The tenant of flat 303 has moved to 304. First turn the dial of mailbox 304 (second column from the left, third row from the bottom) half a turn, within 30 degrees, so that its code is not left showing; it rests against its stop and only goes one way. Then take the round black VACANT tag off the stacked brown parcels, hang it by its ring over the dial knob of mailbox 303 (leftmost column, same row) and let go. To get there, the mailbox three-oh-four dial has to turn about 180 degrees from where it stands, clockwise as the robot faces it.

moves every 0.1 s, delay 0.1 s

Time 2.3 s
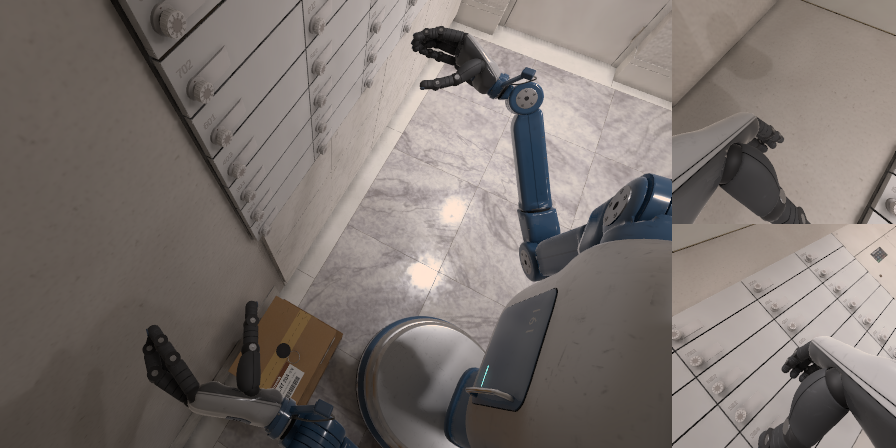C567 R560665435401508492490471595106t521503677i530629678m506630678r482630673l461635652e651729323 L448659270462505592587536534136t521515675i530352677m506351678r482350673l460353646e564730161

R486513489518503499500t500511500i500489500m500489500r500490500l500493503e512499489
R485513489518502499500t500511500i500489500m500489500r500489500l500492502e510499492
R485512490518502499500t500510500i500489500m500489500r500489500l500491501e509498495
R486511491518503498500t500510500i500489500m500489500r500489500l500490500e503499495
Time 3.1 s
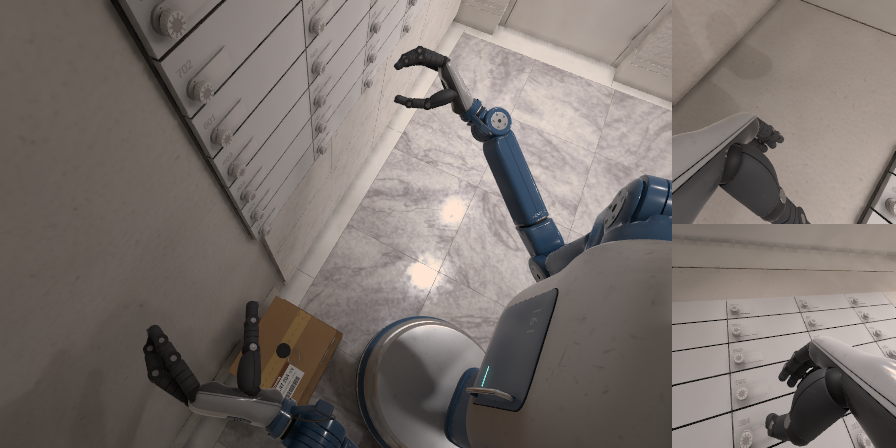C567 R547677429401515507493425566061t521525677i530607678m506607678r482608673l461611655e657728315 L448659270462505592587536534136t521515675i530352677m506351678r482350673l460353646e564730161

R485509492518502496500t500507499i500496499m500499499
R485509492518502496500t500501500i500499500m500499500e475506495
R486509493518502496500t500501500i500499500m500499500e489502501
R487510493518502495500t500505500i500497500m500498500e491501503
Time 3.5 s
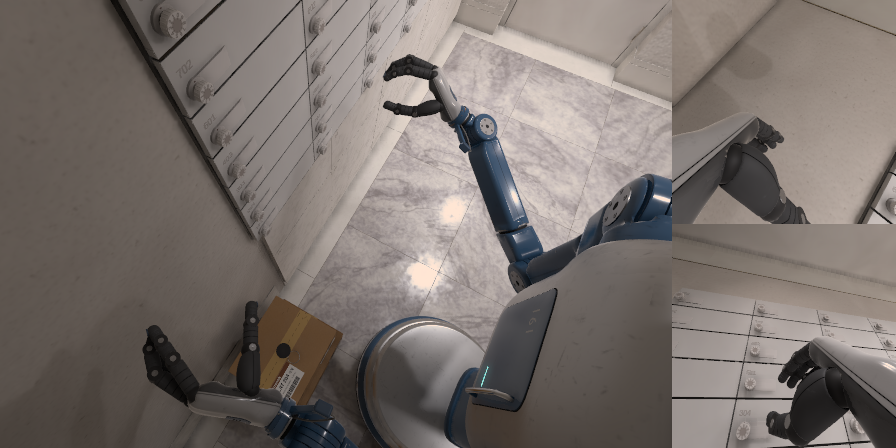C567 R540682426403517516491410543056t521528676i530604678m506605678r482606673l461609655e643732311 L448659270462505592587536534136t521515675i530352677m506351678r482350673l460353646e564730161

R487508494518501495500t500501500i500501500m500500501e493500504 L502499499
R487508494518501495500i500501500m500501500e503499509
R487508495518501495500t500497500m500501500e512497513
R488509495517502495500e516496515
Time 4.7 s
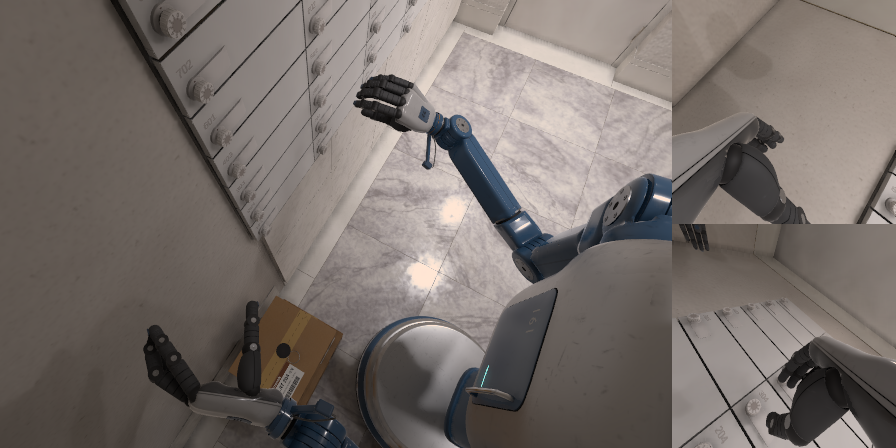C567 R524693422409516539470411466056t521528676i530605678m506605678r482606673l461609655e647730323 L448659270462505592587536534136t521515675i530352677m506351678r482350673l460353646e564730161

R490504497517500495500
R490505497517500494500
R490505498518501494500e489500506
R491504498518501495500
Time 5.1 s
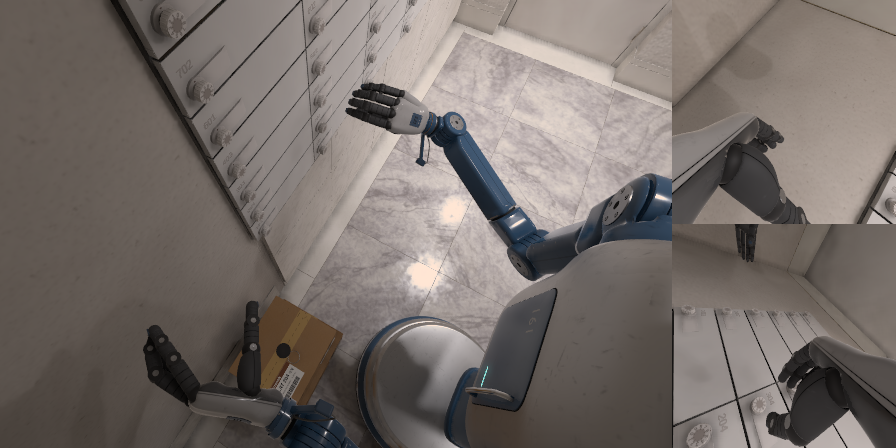C567 R519696422411512544463426444056t521528676i530605678m506605678r482606673l461609655e645730326 L448659270462505592587536534136t521515675i530352677m506351678r482350673l460353646e564730161

R491504498517500495500
R491504498517500494500
R491503499517500494500
R492502499518500494500
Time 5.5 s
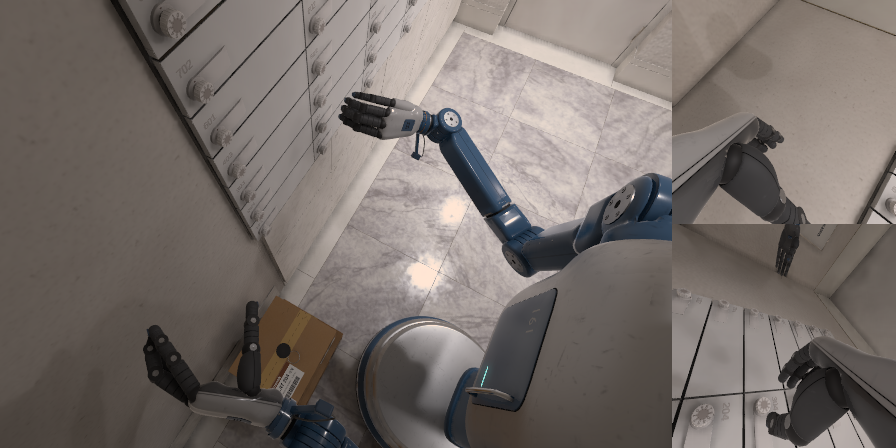C567 R515698422412506548457447427056t521528676i530605678m506605678r482606673l461609655e641729328 L448659270462505592587536534136t521515675i530352677m506351678r482350673l460353646e564730161

R493502500516500495500
R494502500513500496500
R496501499510500497500
R498500499507500497500
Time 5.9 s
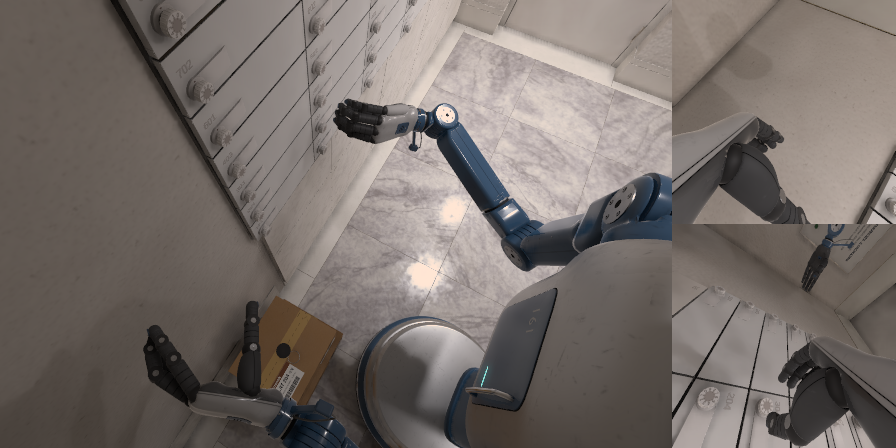C567 R512699422413501549454468417056t521528676i530605678m506605678r482606673l461609655e641728332 L448659270462505592587536534136t521515675i530352677m506351678r482350673l460353646e564730161

R499499499504500498500
hold
R500499499501500500500
hold
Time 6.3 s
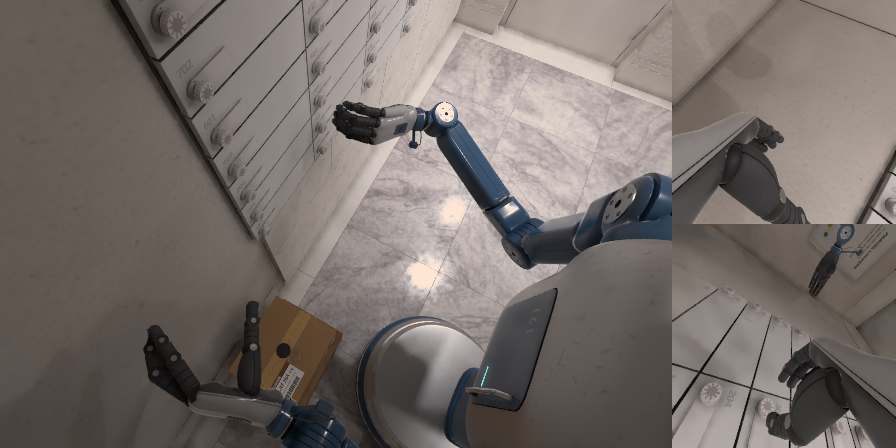C567 R511699422413500549453474416056t521528676i530605678m506605678r482606673l461609655e641728333 L448659270462505592587536534136t521515675i530352677m506351678r482350673l460353646e564730161

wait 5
R501498498
R501497497
hold
hold
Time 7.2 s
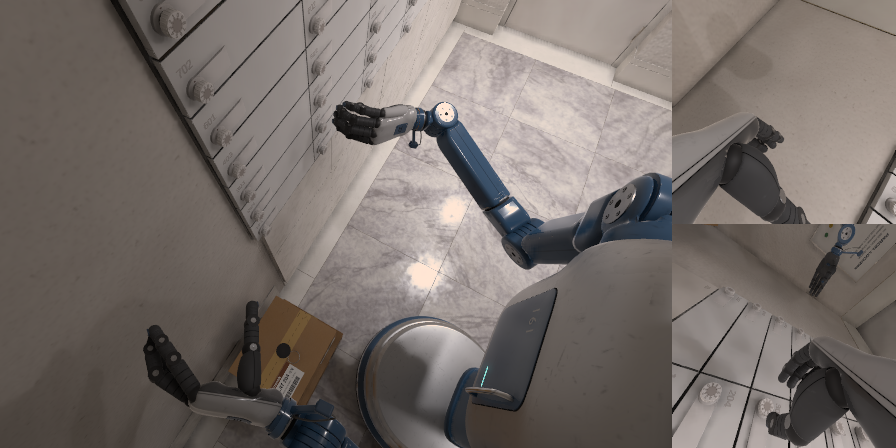C567 R511699422413500549453474416056t521528676i530605678m506605678r482606673l461609655e641728333 L448659270462505592587536534136t521515675i530352677m506351678r482350673l460353646e564730161

R500499499l500499500
R496498502t500503500i500497500m500497500r500497500l500497500
R491498504t500505500m500499500e494498510
R484498507t500501500i500499500r500499500
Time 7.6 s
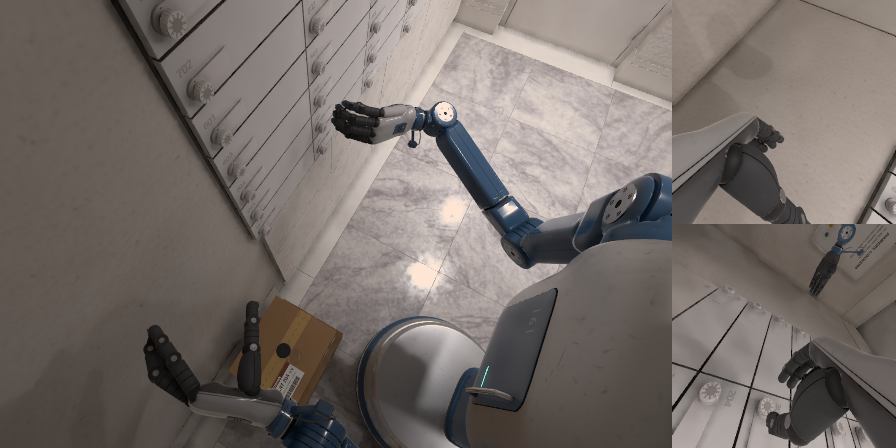C567 R510699423413500549453474416054t521529676i530603678m506604678r482605673l461607655e641728334 L448659270462505592587536534136t521515675i530352677m506351678r482350673l460353646e564730161

R481498509t500501500i500499500m500499500r500499500l500499500
R481497510499500500500t500508499i500495499m500497499
R484497508t500500501i500499500m500499500
R488498506t500499500i500501500m500499500
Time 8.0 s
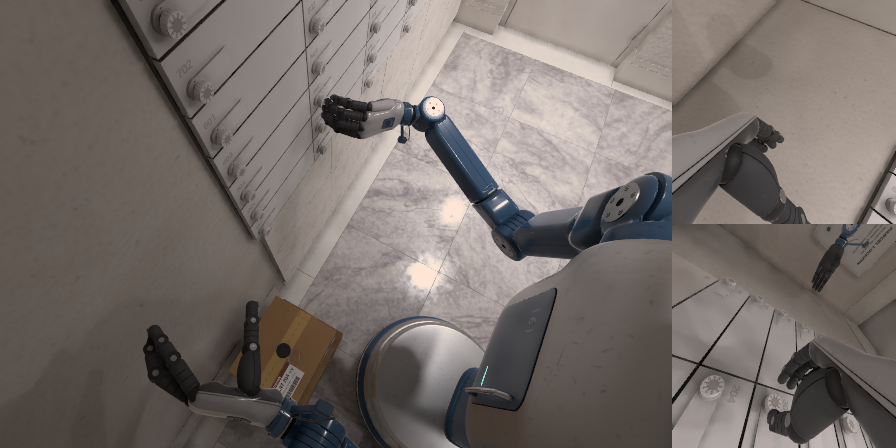C567 R501699428413500549453473416044t522535676i530599677m506602677r482603673l461606655e633727340 L448659270462505592587536534136t521515675i530352677m506351678r482350673l460353646e564730161

R491498505t500498501i500501501r500498500l500498500
R492499504t500502500i500499500m500501500
R493498503t500507499i500496500m500499500r500496500l500496500
R495499501t500502500i500497500m500497500r500498500
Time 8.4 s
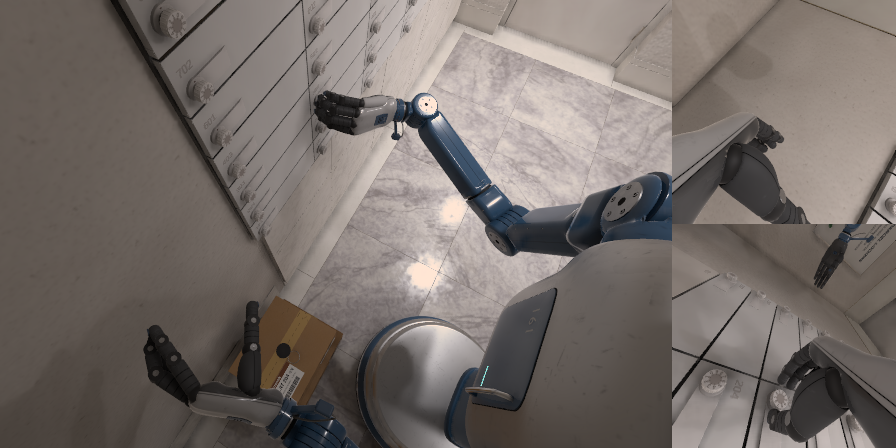C567 R497699430413500549453473416047t522533677i530600678m506602678r483601673l461604655e630726342 L448659270462505592587536534136t521515675i530352677m506351678r482350673l460353646e564730161

R496499501t500501500m500496500r500498500
Rt500503500i500498500m500499500
Rt501512498i500494499m500499500
Rt500501500i500498500m500499500r500498500l500498500
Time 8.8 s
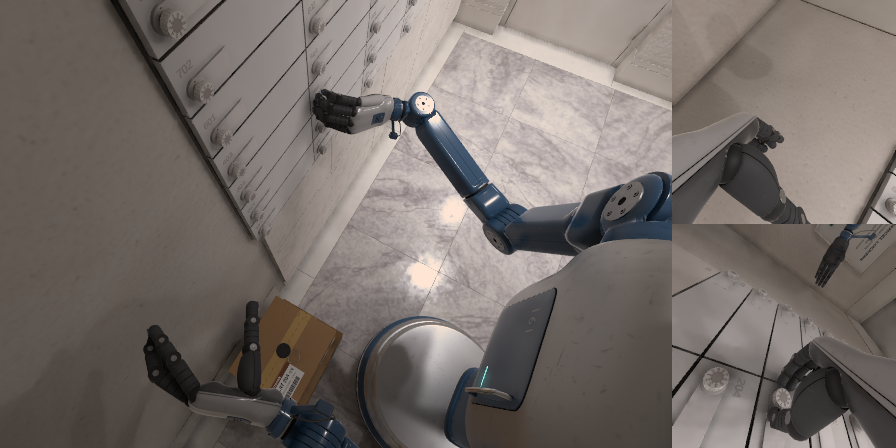C567 R496699431413500549453473416040t522537676i530597678m506599678r483599673l461602655e629726343 L448659270462505592587536534136t521515675i530352677m506351678r482350673l460353646e564730161

Ri500496500m500496500r500495500l500495500
Ri500496500m500496500l500495500
Ri500495500m500496500r500495500l500495500
Ri500495500m500496500r500495500l500495500
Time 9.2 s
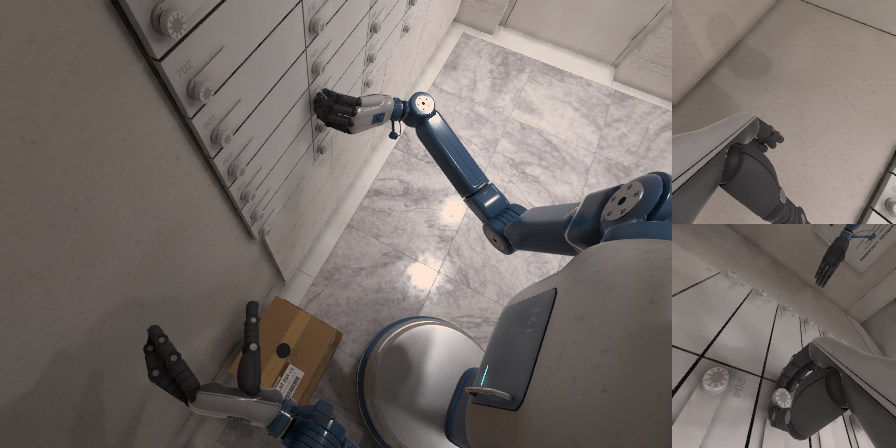C567 R496699431413500549453474416035t521537676i530591678m506595678r483594673l460597655e629726343 L448659270462505592587536534136t521515675i530352677m506351678r482350673l460353646e564730161

Ri500496500m500496500r500495500l501495500
Ri500495500m500496500r500495500l501495500
Ri501500500m500496500r500495500l500495500
Ri500501500m500496500r500495500l500495500
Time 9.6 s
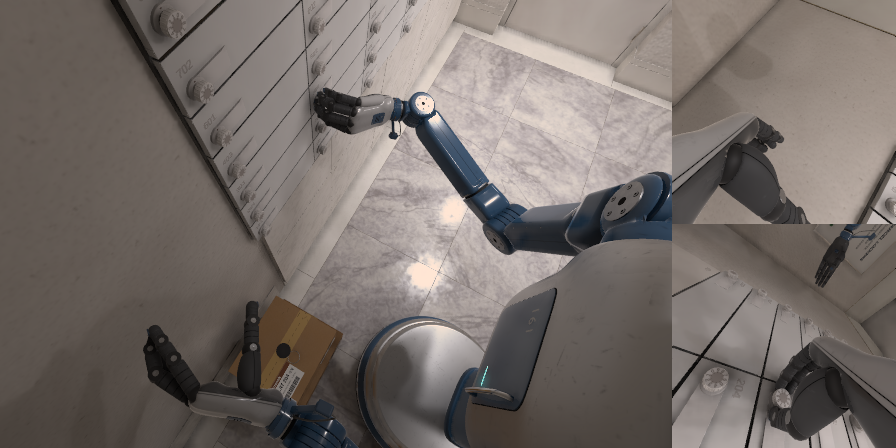C567 R496699431413500549453474416031t521537677i530587678m506591678r483588673l461591655e629726343 L448659270462505592587536534136t521515675i530352677m506351678r482350673l460353646e564730161

Ri500501500m500496500r500495500l500495500
Rm500496500r500495500l500495500
Rt500504500i500498500m499500500r500499500l500499500
Rt501514497i500493498m500498499
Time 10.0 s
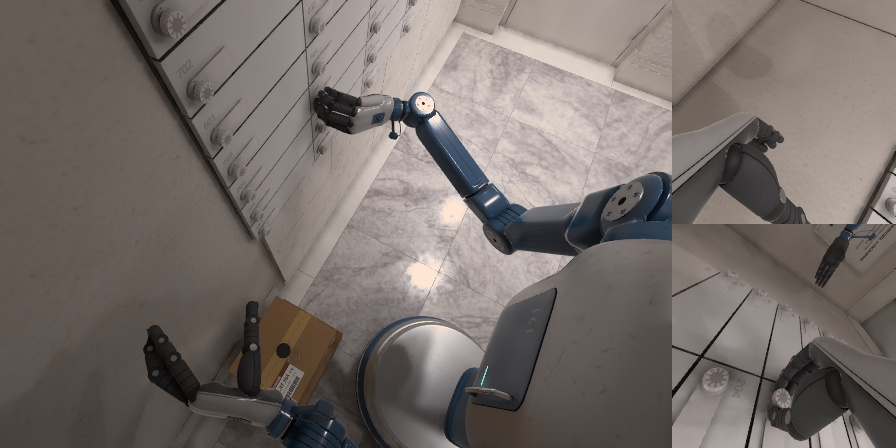C567 R496699430413500549453474416030t521537677i530588678m506587678r483582673l461584655e629726343 L448659270462505592587536534136t521515675i530352677m506351678r482350673l460353646e564730161

Rt502525493i499487495m500495497
Rt502525493i499487495m501494497
R500498498t502523494i499487496m500492497
Ri499486496r500498500l500498500
Rt502523493
Rt502525492i499485495m501492497l500499500
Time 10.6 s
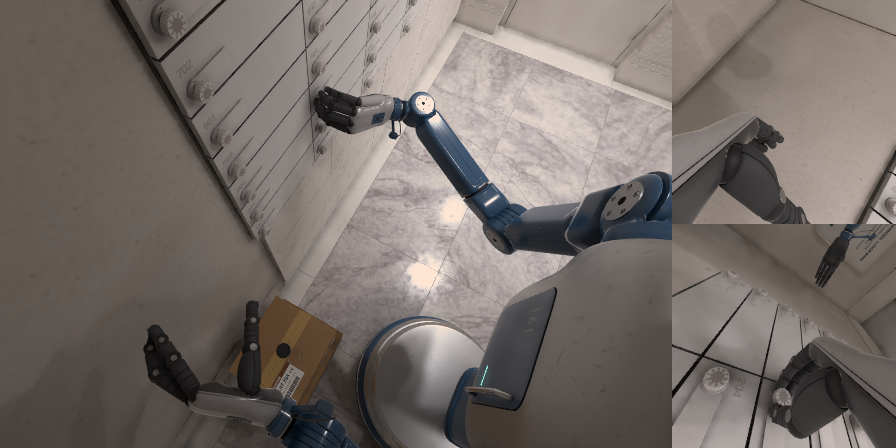C567 R496699431413500549453474416024t521542676i530586678m505587677r483582673l461585655e629726343 L448659270462505592587536534136t521515675i530352677m506351678r482350673l460353646e564730161

R500498498499500500500t503526492
R500498498494500503500t503528491i499484495m501492497
R500498498487500507500t503531490i499482494m501491497
R500498497480500512500
R500497497473501516500
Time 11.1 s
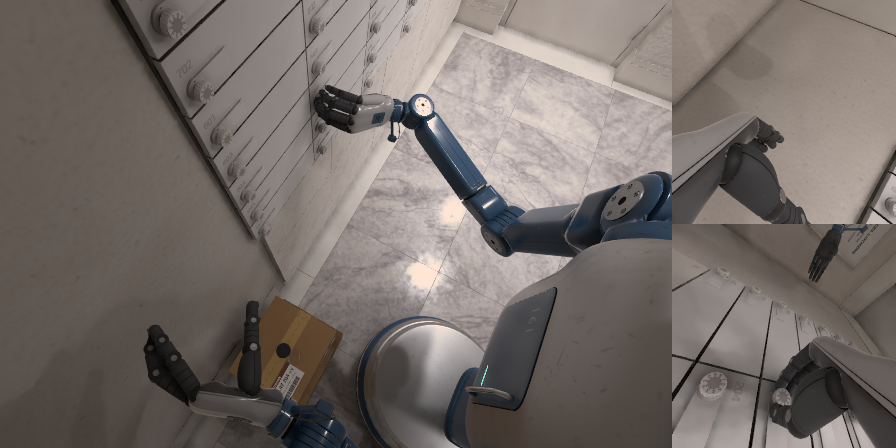C567 R496699431412501548455463419024t521542676i530586678m506587677r483581673l461584655e626727341 L448659270462505592587536534136t521515675i530352677m506351678r482350673l460353646e564730161

R500497497467501519500t503532489e472509466
R500497498463501521500
R500497498461501522500
R499497498461501522500e466504455
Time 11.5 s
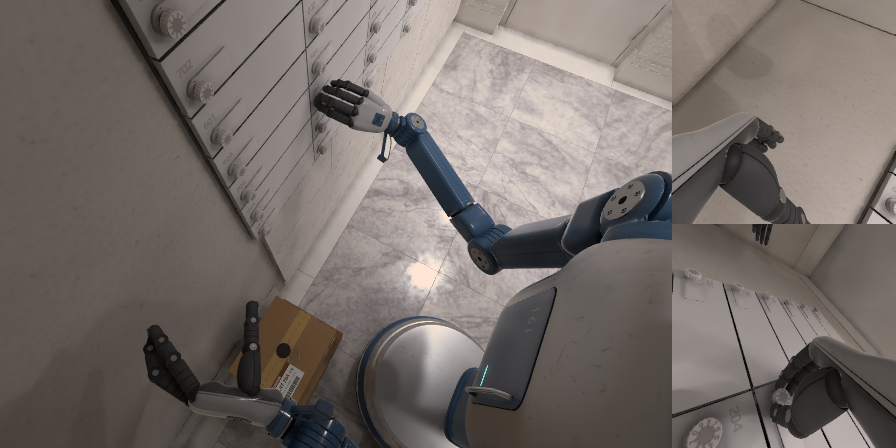C567 R496698430412501548471420448024t521541676i530585678m506587678r483581673l461584655e615730327 L448659270462505592587536534136t521515675i530352677m506351678r482350673l460353646e564730161

R500497498461501522500e479503460
R500497498461502522500e493503467
R501497499461502522500e500502471
R501497499461502522500e497501472
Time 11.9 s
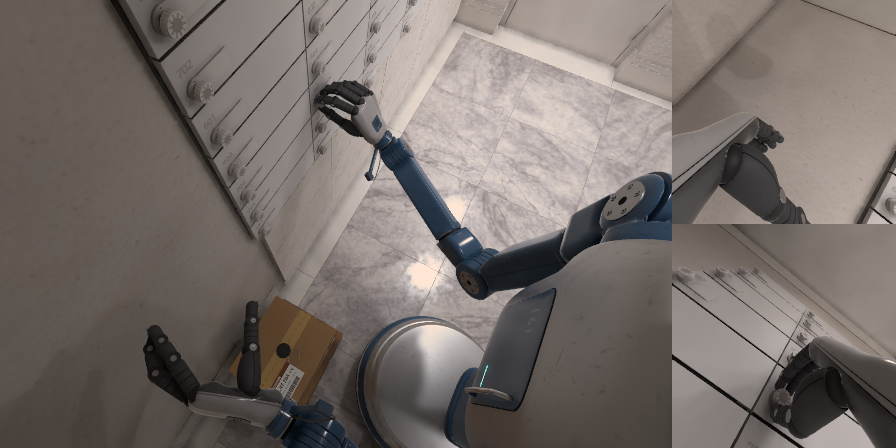C567 R495697430412500548502400503024t520541676i530585678m506587678r483581673l461584655e608732311 L448659270462505592587536534136t521515675i530352677m506351678r482350673l460353646e564730161

R501498499461501521500e486499466
R500498499468501517500t505532489m500490496
R500499498482501509500
R500499498494501503500
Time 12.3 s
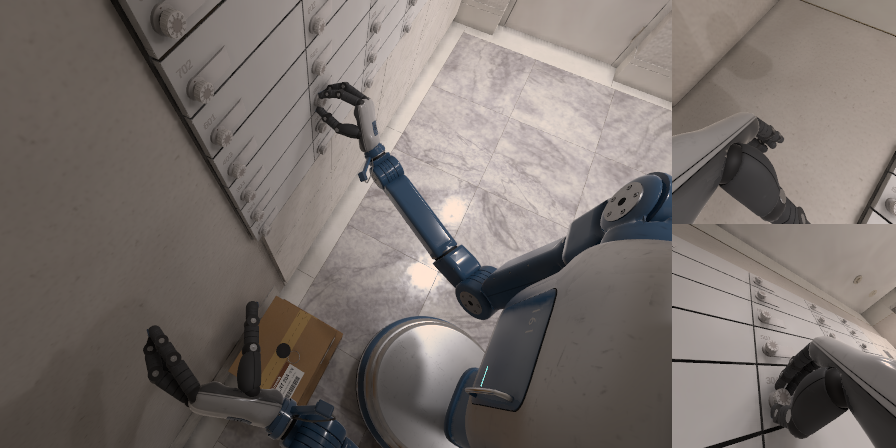C567 R496697431412500548529421554024t519542676i530585678m506588678r483581673l461584655e604732298 L448659269462505592587536534136t521515675i530352677m506351678r482350673l460353646e564730161

R500499499
Rt507531490
Rt505524493i499487495m501492497
Rt501508498i500495499m500497499
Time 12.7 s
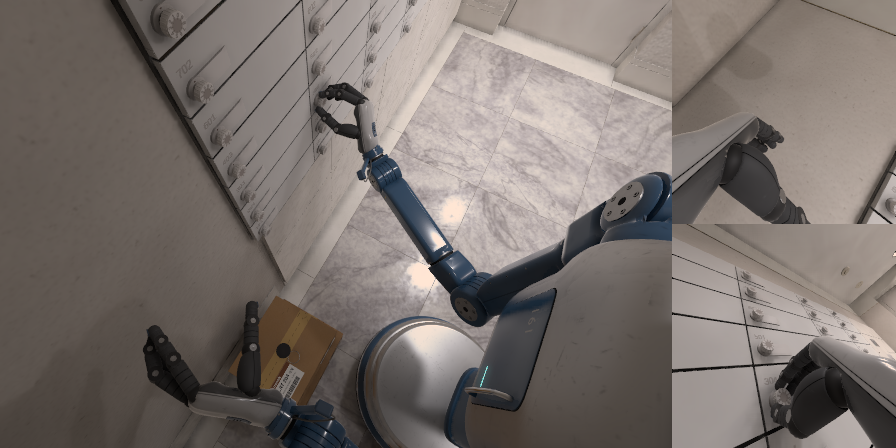C567 R496697431413500549532425558023t520542676i530585678m505588678r483581673l461584655e601731295 L448659270462505592587536534136t521515675i530352677m506351678r482350673l460353646e564730161

Rt499500500i500501500m500501500
Rt499499500r500501500l500501500
Rt500499500m500501500r500502500l500502500
Ri500500499m500501500l500502500
Rt500497500i500502500m500503500r500504500l500504500
Rt501494500i500509500m500507500r500509500l500508500
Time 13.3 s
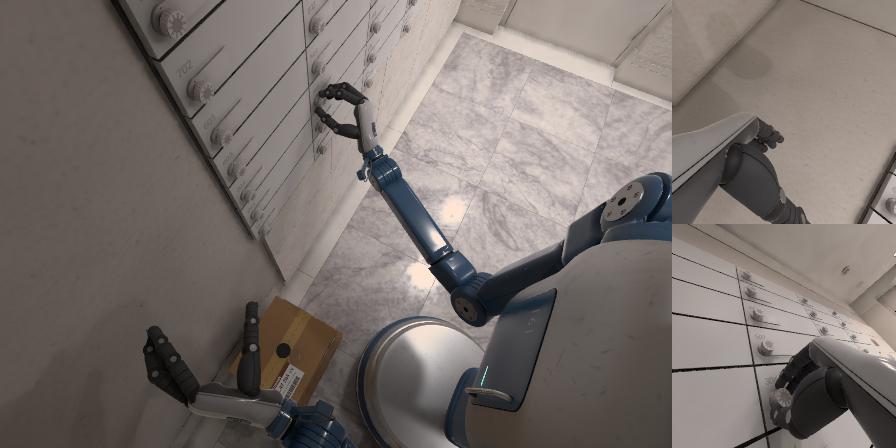C567 R495697430413500549532425558028t519540676i530588678m505590678r483583673l461586655e601731295 L448659269462505592587536534136t521515675i530352677m506351678r482350673l460353646e564730161

Rt502492500i499513500m501511499r500515500l501512500
Rr500512500l501513500
R501499500t501498500i500505500m501504500r500510500l500510500
hold
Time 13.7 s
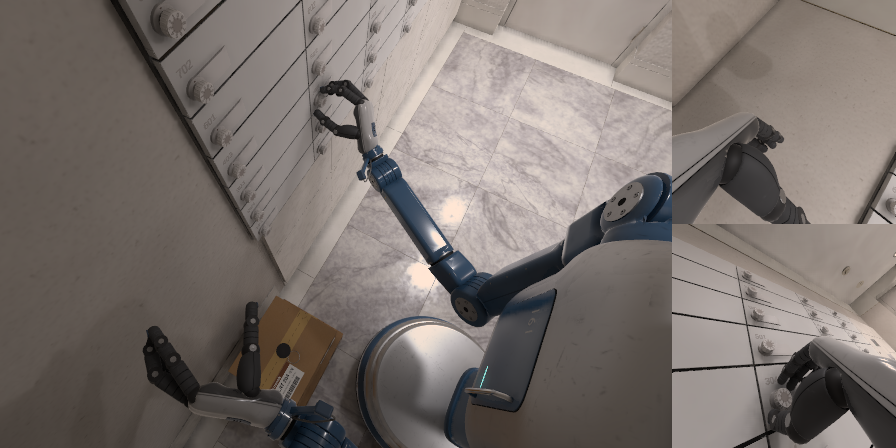C567 R495697430413500549532425558047t521532676i530601678m506601677r483597673l461600655e601731295 L448659269462505592587536534136t521515675i530352677m506351678r482350673l460353646e564730161

R501499500502500499500i500499500
R501499499510500494500m500499500e513503516
R501500499520500489500e527505532
R501500500529500484500
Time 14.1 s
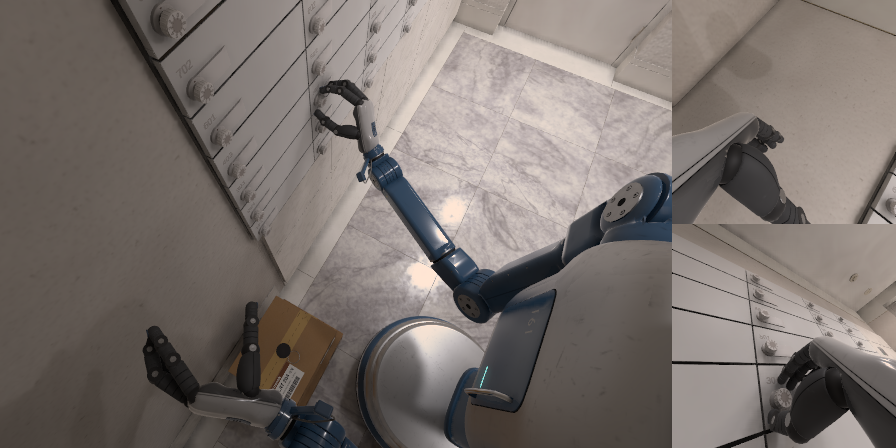C567 R495697430413501549527417549047t521533676i530600678m506600678r483601673l461603655e603732298 L448659269462505592587536534136t521515675i530352677m506351678r482350673l460353646e564730161

R502500500536499481500
R501500499541498477500e537497556
R501501500544498475500e541493562
R501501500542498476500
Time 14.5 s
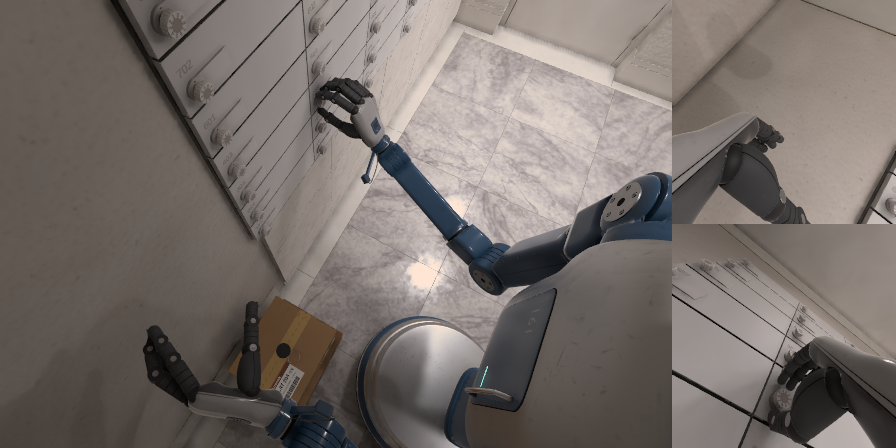C567 R495698430413500550497400496046t521533676i530600678m506600678r483601673l461603655e617732316 L448659270462505592587536534136t521515675i530352677m506351678r482350673l460353646e564730161

R502500500538498478500e523490544
R501500499530498483500
R501499499520498488500
R501499499511499493500
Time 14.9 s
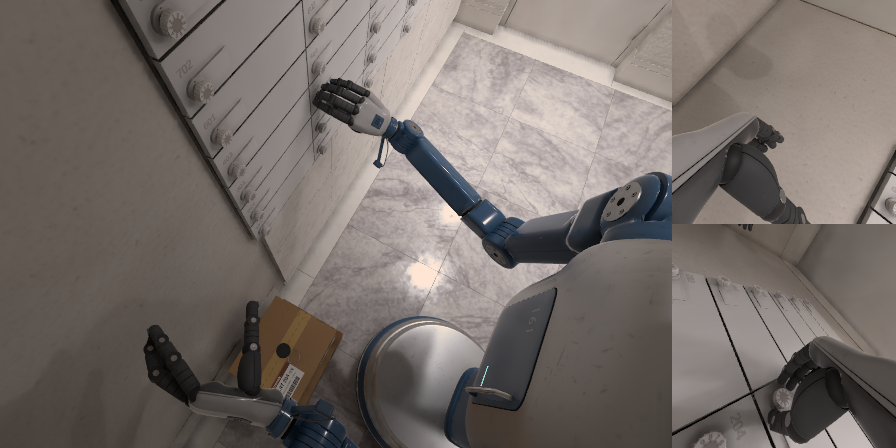C567 R495699430413500550471420448046t521533676i530600678m506600678r483601673l461603655e628729334 L448659270462505592587536534136t521515675i530352677m506351678r482350673l460353646e564730161

hold
hold
Rr500499500l500499500
Rt500504500i500496500m500496500r500496500l500496500
Ri500495500m500495500r500495500l500495500
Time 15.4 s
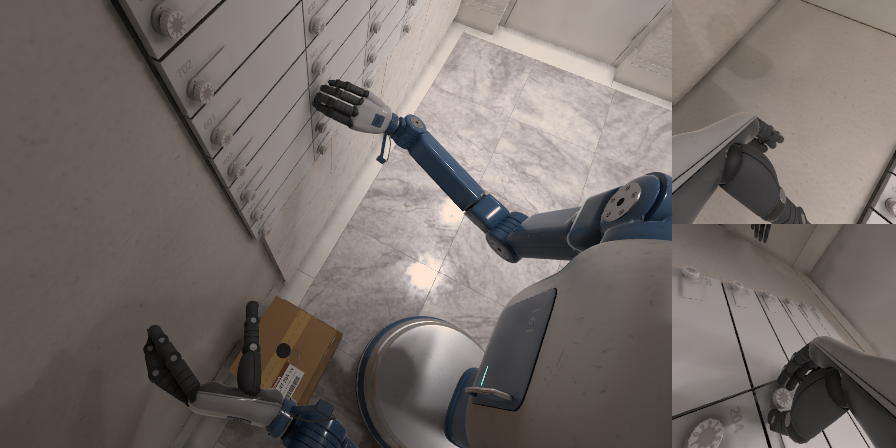C567 R496699430413500549468424443046t521533676i530600678m506600678r483601673l461603655e631728338 L448659270462505592587536534136t521515675i530352677m506351678r482350673l460353646e564730161

Rt500504500i500495500m500495500r500495500l500495500
Rt500504500i500495500m500495500r500495500l500495500
Ri500495500m500495500r500495500l500495500
Rt500503500i500495500m500495500r500495500l500495500
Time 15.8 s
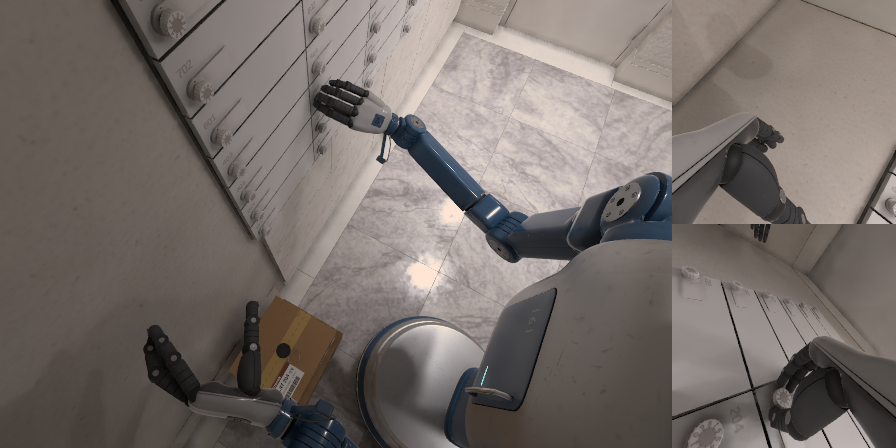C567 R496699430413500549468424443034t521538676i530593678m506593678r483594673l461596655e631728338 L448659270462505592587536534136t521515675i530352677m506351678r482350673l460353646e564730161

Rt500503500i500495500m500495500r500495500l500495500
Rt500504500i500495500m500495500r500495500l500495500
Rt500500501i500495500m499500500r500495500l500495500
Rt500502499i500499499m500499499r500494500l500495500
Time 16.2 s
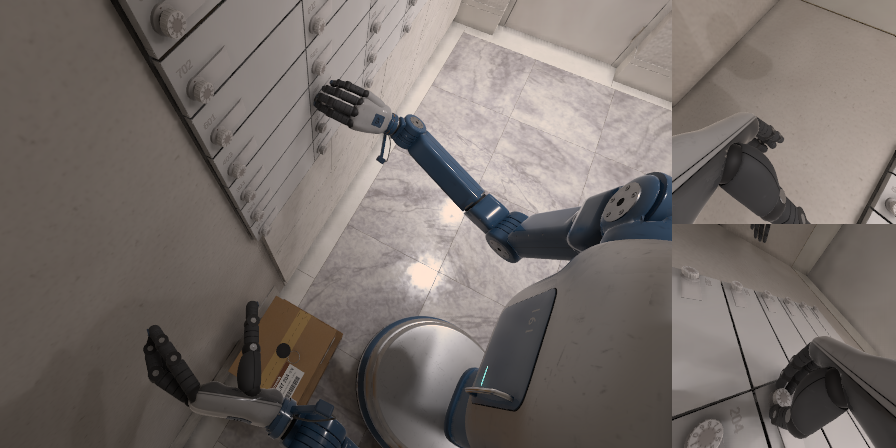C567 R496698430413500549468424443028t521540677i530588678m506589678r483589673l461591655e631728338 L448659270462505592587536534136t521515675i530352677m506351678r482350673l460353646e564730161

Rt501515496i500493498m500496498
Rt502525492i499489496m501493497
Rt502523493i499488496
Ri499488496m500492498
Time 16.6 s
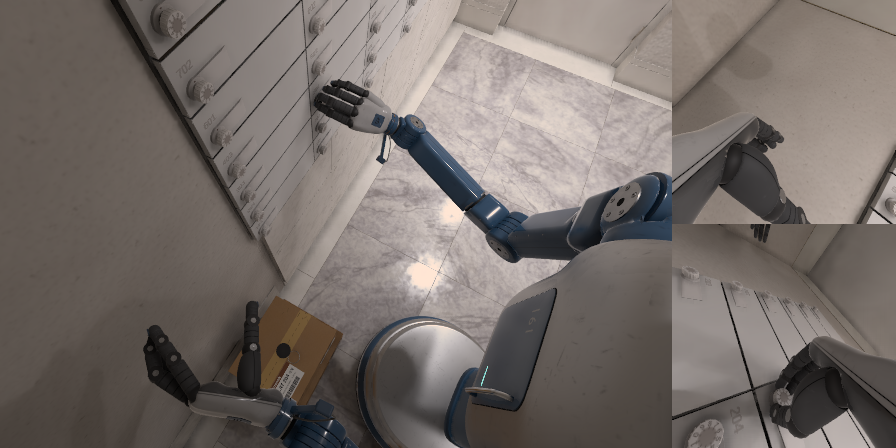C567 R496699430413500549468424443024t521543676i530587678m506589678r483583673l460586655e631728338 L448659270462505592587536534136t521515675i530352677m506351678r482350673l460353646e564730161

R500498498495500503500
R500497498488500507500
R500497498480500511500t502523493i500487496m501492497
R500497498473500515500t502526492i500486496m501491497
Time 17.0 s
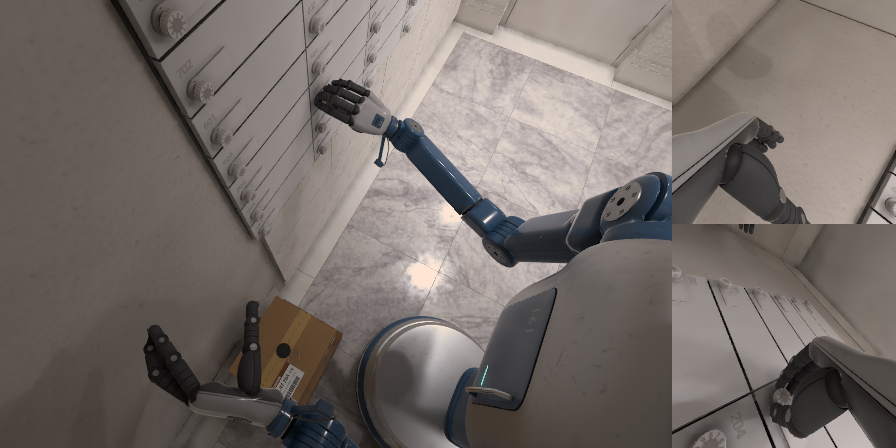C567 R495698430413500548474416453024t521543676i530587678m505588678r483583673l460586655e628729335 L448659270462505592587536534136t521515675i530352677m506351678r482350673l460353646e564730161

R500497498467501519500t503529490i499484494m501490496e469508459
R500497498463501521500t503532489i499483494
R500497499462501521500e467505452
R501497499463502521500e477503459
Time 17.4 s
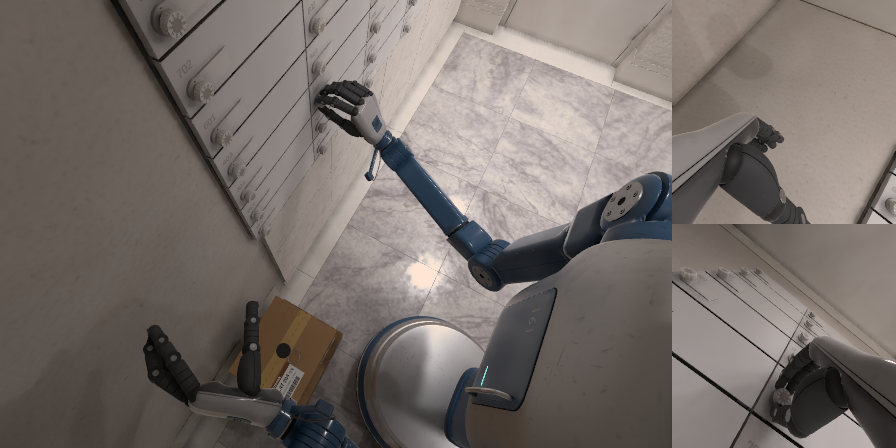C567 R495698430412500548501400502023t521543676i530586678m506589678r483583673l460586655e617732319 L448659270462505592587536534136t521515675i530352677m506351678r482350673l460353646e565730161

R501497499469502517500e486501470
R501498499477501513500
R501498499486501508500
Rt504528491i498485495
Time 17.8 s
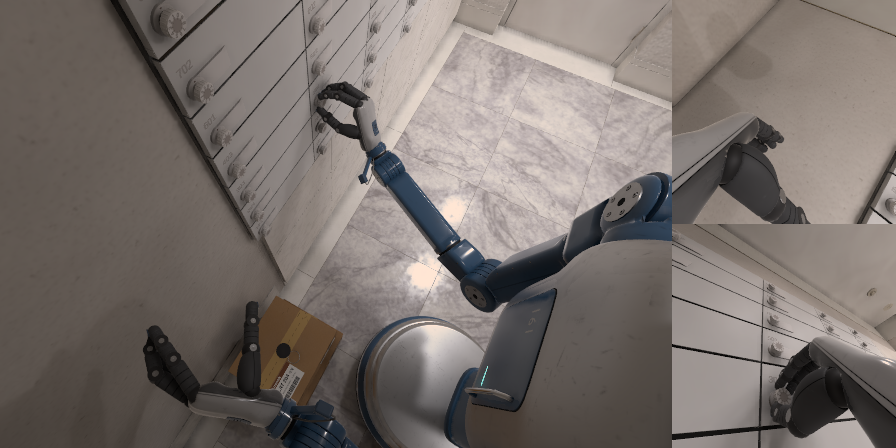C567 R496697430412500548523412542023t520543676i531586678m506589678r483583673l460586655e609733305 L448659269462505592587536534136t521515675i530352677m506351678r482350673l460353646e564730161

Rt502513497i499493498m500495499
Rt501500500i501500500m500500501
Rt500499500i501500500m500501500r500501500l500501500
Ri500501500
Rt500500499m500501499r500502500l500502500
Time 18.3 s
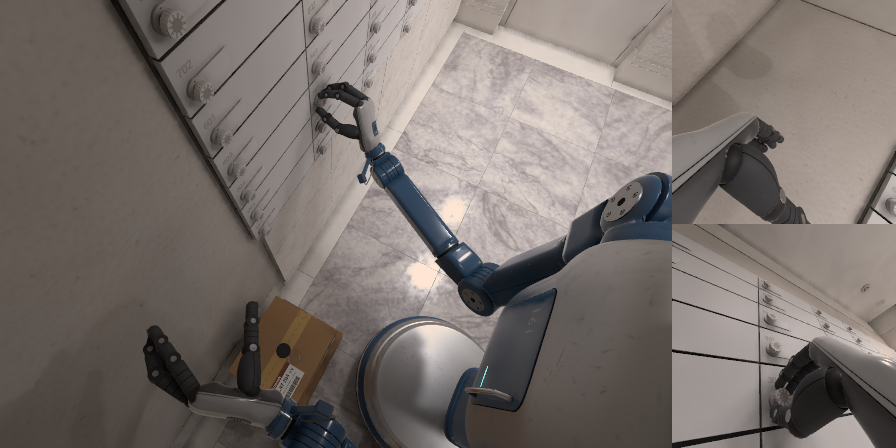C567 R496697430413500549524414544027t520540676i531587678m505590679r483583673l460586655e607732302 L448659269462505592587536534136t521515675i530352677m506351678r482350673l460353646e564730161

Rt500499500i500502500m500502500r500503500l500503500
Rt500495500i500507500m500506500r500507500l500507500
Rt501492500i499512499m500509499r500512500l501512500
Rt501493500i499510500r500512500l501513500
Rt501497500m500504500r500510500l500510500
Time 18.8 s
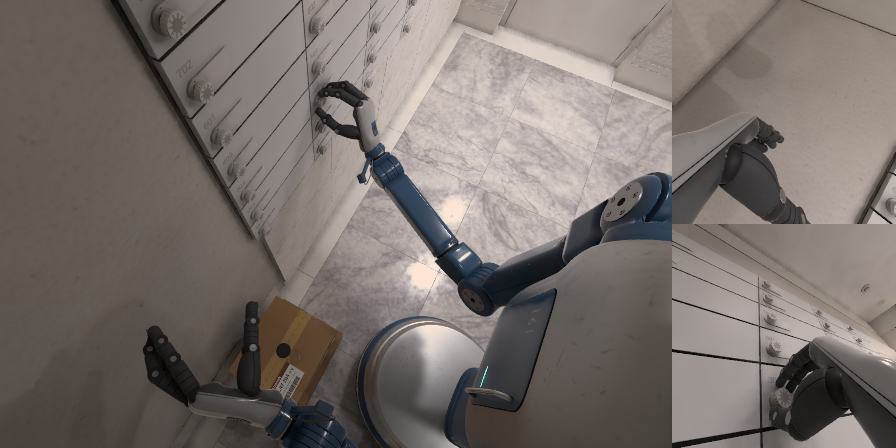C567 R495697430413500549524413544038t520536676i531594678m505596678r483591673l461594655e607732302 L448659269462505592587536534136t521515675i530352677m506351678r482350673l460353646e564730161

hold
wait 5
R501499500
hold
R501499500
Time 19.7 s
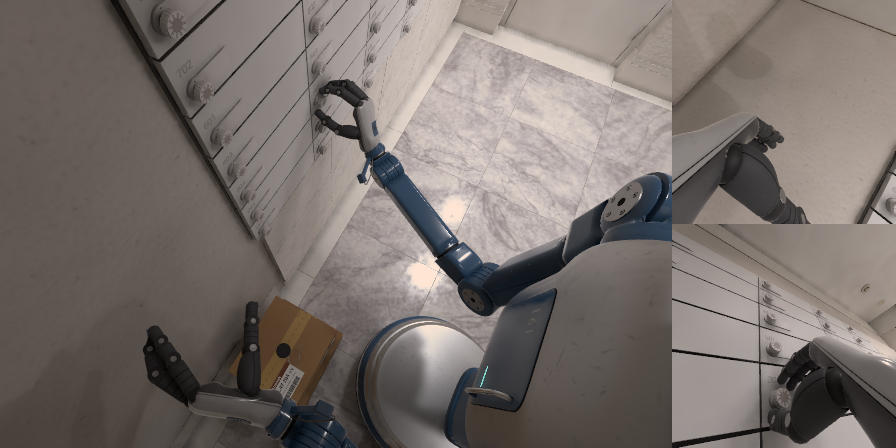C567 R495697430413500549524413544046t521533676i530600678m505600678r483601673l461604655e607732303 L448659269462505592587536534136t521515675i530352677m506351678r482350673l460353646e564730161

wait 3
Li498500500m500514500r500505501
Li495500500m500549489r500533498l502518507
Li493500499m502578457r502581471l506560504
Li494500499m503567436r503583436l510588472
